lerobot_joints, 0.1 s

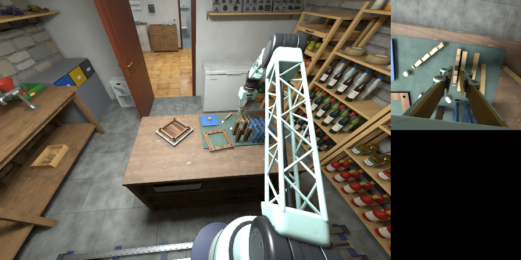R joints 18 65 66 0 50 -18, 975 -299 934, 0 1 -100, 0 -100 -1, 20. Torso joints 278. Base. Head -5 47. Camera 60 204 1707, 68 -5 -73, -8 -100 0
{"j1.pos": 17.6, "j2.pos": 64.6, "j3.pos": 65.9, "j4.pos": 0.3, "j5.pos": 49.7, "j6.pos": -17.8, "grip.pos": 11, "t1.pos": 277.6, "forward.pos": 0.0, "left.pos": 0.0, "turn_left.pos": 0.0, "pan.pos": -4.6, "tilt.pos": 46.7}

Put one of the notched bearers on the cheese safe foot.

{"j1.pos": 17.8, "j2.pos": 64.6, "j3.pos": 66.0, "j4.pos": 0.5, "j5.pos": 49.1, "j6.pos": -17.5, "grip.pos": 11, "t1.pos": 277.6, "forward.pos": 0.0, "left.pos": 0.1, "turn_left.pos": 0.0, "pan.pos": -4.7, "tilt.pos": 46.7}
